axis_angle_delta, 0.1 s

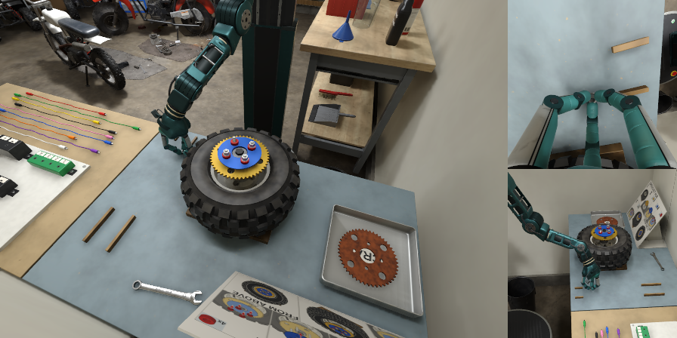R 495 -193 16, 0 0 -100, -61 80 0, 8, tips 0 -12 152, 11 6 152, -11 6 152. Base. Camera 1009 177 615, -62 -13 -77, -22 98 1

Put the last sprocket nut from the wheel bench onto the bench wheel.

position: 0.0 0.0 2.2; gripper: 0.0; thumb: 0.0 0.8 -0.4; index: -1.0 -0.6 -0.6; middle: 1.0 -0.6 -0.6
base: 0.0 0.0 0.0
